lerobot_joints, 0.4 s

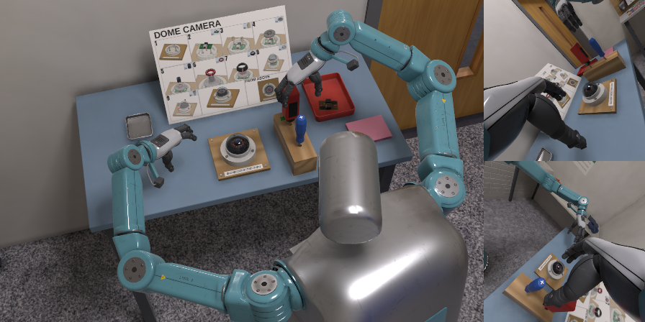R joints 115 40 -71 85 115 -85 -23, 519 -145 277, -2 -1 -100, 24 97 -1, 80, tips 15 -1 125, 24 94 125, 7 94 125. L joints 85 44 -58 76 114 -62 -47, 624 178 153, 14 -35 -93, -34 86 -38, 91, tips 15 6 124, 23 -99 125, 6 -100 125. Torso joints 225. Base. Camera -343 524 1487, 51 -28 -81, -53 -85 -4
{"right_j1.pos": 114.8, "right_j2.pos": 40.2, "right_j3.pos": -71.2, "right_j4.pos": 85.4, "right_j5.pos": 115.0, "right_j6.pos": -85.1, "right_j7.pos": -23.2, "right_grip.pos": 83, "right_thumb_x.pos": 15.4, "right_thumb_y.pos": -1.1, "right_thumb_z.pos": 124.6, "right_index_x.pos": 23.6, "right_index_y.pos": 94.1, "right_index_z.pos": 125.4, "right_middle_x.pos": 6.7, "right_middle_y.pos": 93.9, "right_middle_z.pos": 125.4, "left_j1.pos": 85.2, "left_j2.pos": 44.2, "left_j3.pos": -57.7, "left_j4.pos": 75.8, "left_j5.pos": 113.6, "left_j6.pos": -62.5, "left_j7.pos": -46.8, "left_grip.pos": 94, "left_thumb_x.pos": 15.2, "left_thumb_y.pos": 6.1, "left_thumb_z.pos": 124.3, "left_index_x.pos": 23.4, "left_index_y.pos": -99.3, "left_index_z.pos": 125.1, "left_middle_x.pos": 6.1, "left_middle_y.pos": -99.8, "left_middle_z.pos": 125.4, "t1.pos": 225.4, "forward.pos": 0.0, "left.pos": 0.0, "turn_left.pos": 0.0}

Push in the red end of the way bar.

{"done": true}
